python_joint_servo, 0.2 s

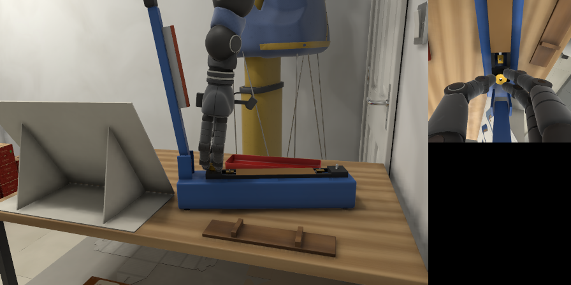R joints 22 105 -73 86 -46 12 144, 255 -1003 110, -11 -6 -99, 45 -89 0, 12, tips 0 -19 176, 15 16 178, -15 16 178. Torso joints 908. Base. Camera 694 -1597 356, -57 78 -27, 81 58 -4
arm.servo_j([0.384, 1.826, -1.270, 1.499, -0.806, 0.210, 2.508])
arm.gripper.move(0.012)
arm.move_thumb(0.000, -0.019, 0.176)
arm.move_index(0.015, 0.016, 0.178)
arm.move_middle(-0.015, 0.016, 0.178)
torso.move(0.908)
base.move(0.000, 0.000, 0.000)

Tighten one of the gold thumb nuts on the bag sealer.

arm.servo_j([0.415, 1.811, -1.275, 1.474, -0.854, 0.227, 2.732])
arm.gripper.move(0.000)
arm.move_thumb(0.000, -0.013, 0.174)
arm.move_index(0.015, 0.012, 0.176)
arm.move_middle(-0.015, 0.011, 0.176)
